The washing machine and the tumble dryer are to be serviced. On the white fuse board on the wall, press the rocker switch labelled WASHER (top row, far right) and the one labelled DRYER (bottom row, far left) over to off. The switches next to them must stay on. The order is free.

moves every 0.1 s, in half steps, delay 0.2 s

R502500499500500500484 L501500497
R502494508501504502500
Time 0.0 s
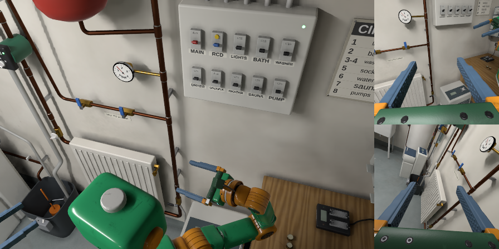C544 R494678387421530554543464583080e550709362 L387677357565507575576495435080e369713289

R504484523501512506468
R506472541502522511500
R507464559503530512484
R509460567502534515500
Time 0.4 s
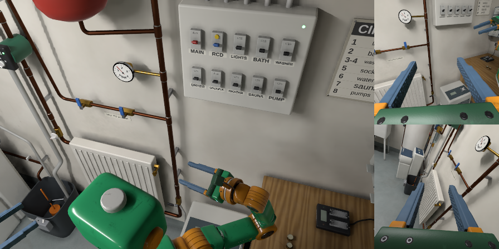C544 R494674393426526562553466578038e551708363 L387677356565507575576494435080e369713289

R509456567503534517484
R511456566503534517500 L502500499
R513458565505536516484
R513460562505536516500
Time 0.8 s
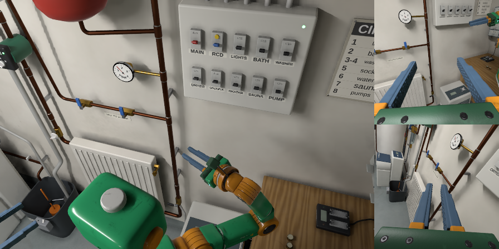C544 R496665408441519578573472562006e551702364 L387677357565507575576494435080e369713289

R512460560506536518500
R514460559504536519500
R516462558504536519500
R515464556505536516500
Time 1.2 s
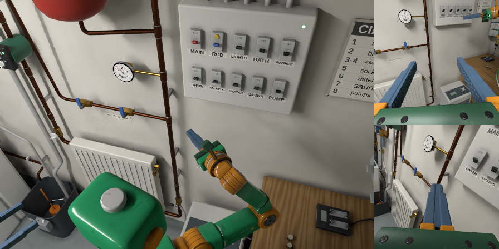C544 R499658420458513590588479543000e550694367 L387677357565507575576494435080e369713289

R515466554505534516500
R517466553503534517500
R519466552503536517500
R516470546505534516500
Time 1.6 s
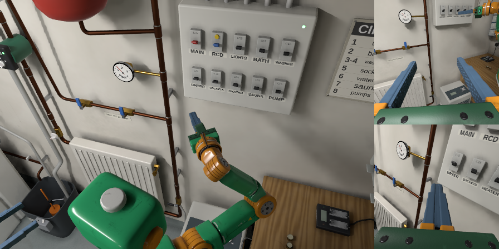C544 R502651433484508598598490517000e547685370 L387677357565507575576494435080e369713289

R515476537504528514500
R512480528503522510500
R511484519502518508500
R508490509503510505500
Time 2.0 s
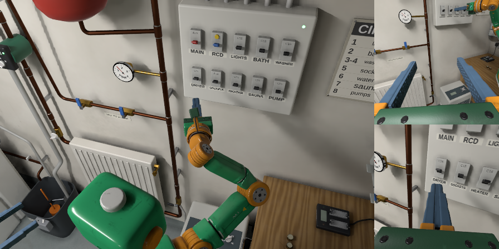C544 R505646440501506600600498499000e541677373 L386677357565507575576494435080e369713289

R504496502
hold
hold
hold
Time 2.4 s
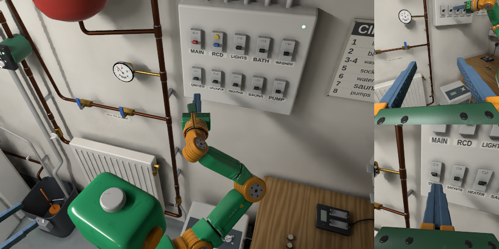C544 R505645442505505600600500495000e540676374 L386677357565507575576494435080e369713289

hold
hold
R502500496
hold
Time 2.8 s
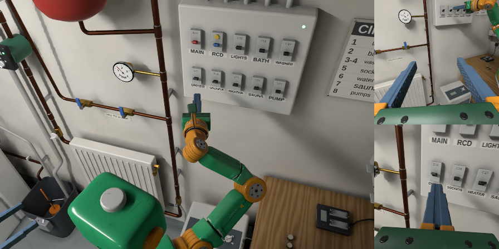C544 R505645442505505600600500495000e540676374 L386677357565507575576494435080e369713289

hold
R501498502500502500500
R502492522e488496512
R501486548e480492517
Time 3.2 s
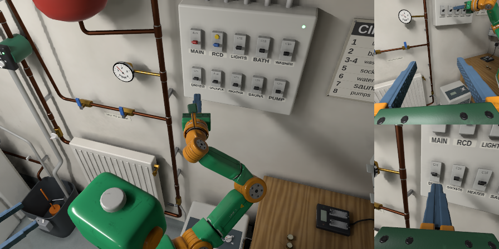C544 R505645442506505600600500494000e540675374 L387677357565507575576494435080e369713289

R498484571e473486518
R498482580e469482518
R499486573501500502500e470488520
R499492557
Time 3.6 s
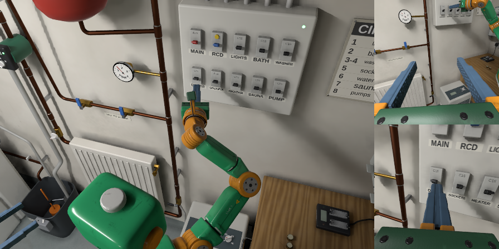C544 R505642456507506600600500493000e535673378 L386677357565507575576494435080e369713289

R499496538
R500500523
R500508512
R500518504
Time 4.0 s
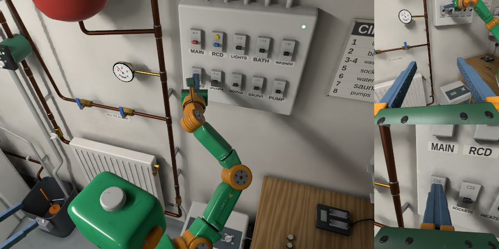C544 R505642466507506600600500493000e531671380 L386677357565507575576494435080e369713289

R502522499
R503522498
R503516501
R502508496
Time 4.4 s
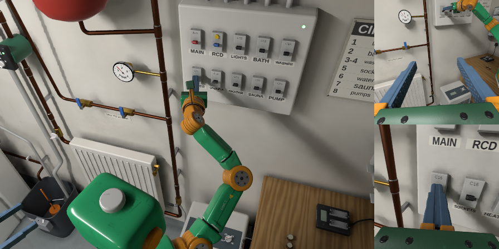C544 R504646466507505600600500493000e532674381 L386677356565507575576494435080e369713289

R498500478502502499500
R498494453506504499500
R511484428511506498500
R529474415514510496500
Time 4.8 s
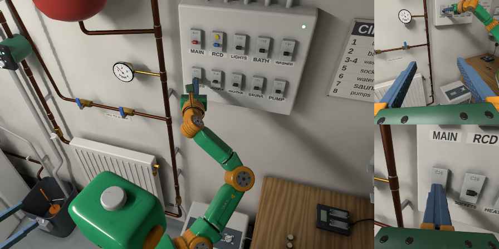C544 R504646460508502600600500492000e534674379 L387677357565507575576494435080e369713289

R551464421517512497500
R567460433515512498500
R581456445515512498500
R588454453517512497500
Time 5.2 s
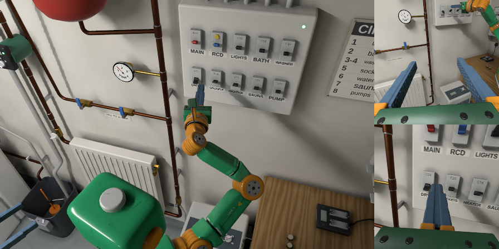C544 R512639446514492599599499485000e541678375 L386677356566507575576494435080e369713289

R593452461517514497500
R594452466517514497500
R596452469517514497500
R596454474517514497500
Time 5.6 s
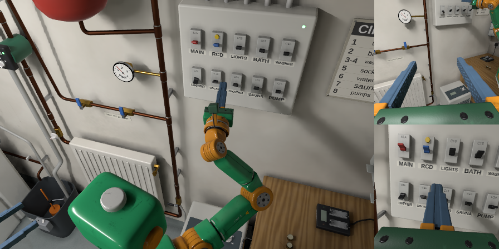C544 R533629437522480595597499477000e546683370 L387677357566507575576494435080e369713289

R589456478515512498500
R578462482515510498500
R562470487512510497500
R547478489509508499500
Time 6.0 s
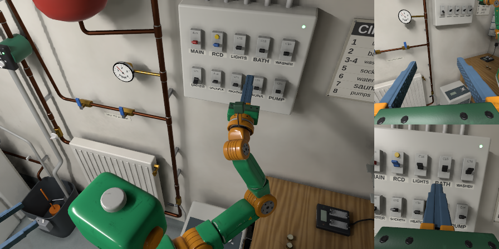C544 R548622434527471592596499471000e548686369 L387677357565507575576494435080e369713289

R525488492
hold
R502498496
hold
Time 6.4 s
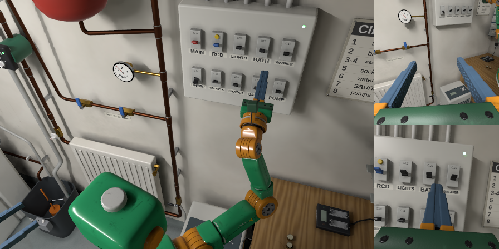C544 R554619433530468590595500468000e548687368 L387677357565507575576494435080e369713289

hold
R516480504502500499500
R535462512
R550450522e482460508
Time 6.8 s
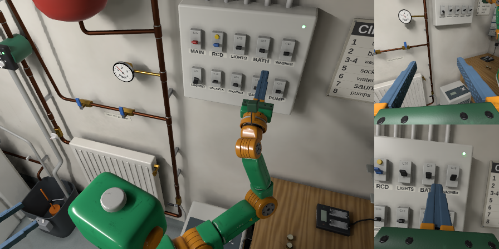C544 R556616434530468590595500468000e548686368 L387677357565507575576494435080e369713289

R556448528
R552460532
R545472529
R534486522504502500500
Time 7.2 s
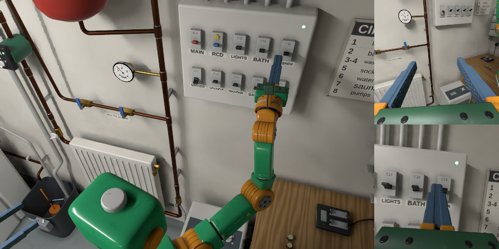C544 R565608440529468590595499469000e543676370 L387677357565507575576494435080e369713289

R524496514
R513508506
R504516500
R501520497
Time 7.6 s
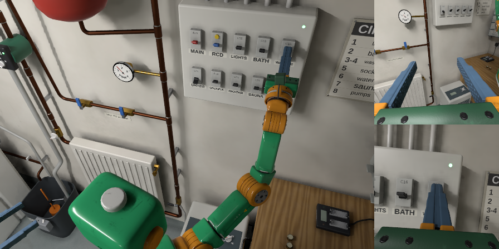C544 R570608444529467590595500469000e542673370 L387677357565507575576494435080e369713289

R499522498
R501518502
R502510499498500501500 L501500502
R495504480
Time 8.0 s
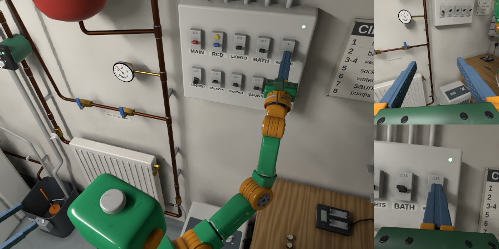C544 R570611443530466589595500468000e544678370 L387677356565507575576494435080e369713289

R483502452500500500528
R473508423
R465516405500500500540
R463522410500500500528
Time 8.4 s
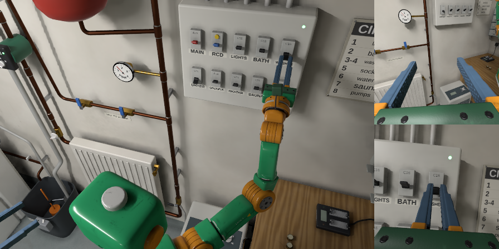C544 R567613436530467590595500468028e547682368 L387677357565507575576494435080e369713289

R465526425500500500531
R472522445
R480518458
R490510478497500499500
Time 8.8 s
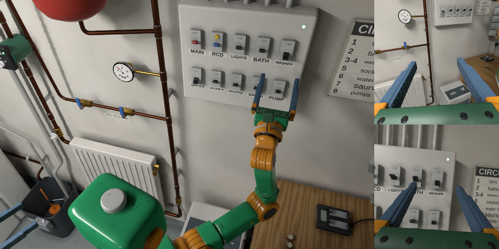C544 R560617420530466589595500468080e549688367 L387677356565507575576494435080e369713289

R497504490
hold
hold
hold
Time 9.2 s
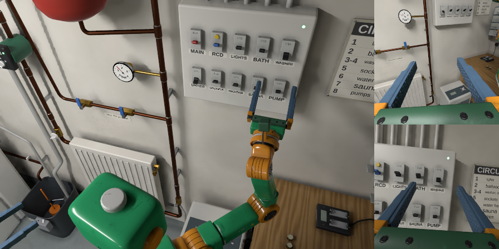C544 R559619417530467589595500468080e550689366 L387677357565507575576494435080e369713289

hold
hold
hold
hold
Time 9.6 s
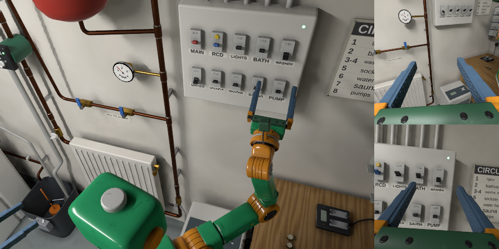C544 R559619417530467589595500468080e550689366 L387677357565507575576494435080e369713289

hold
hold
hold
hold
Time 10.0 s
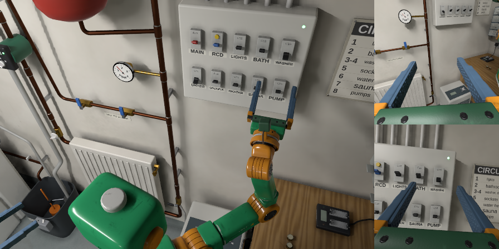C544 R559619417530467589595500468080e550689366 L387677357565507575576494435080e369713289

hold
hold
hold
hold
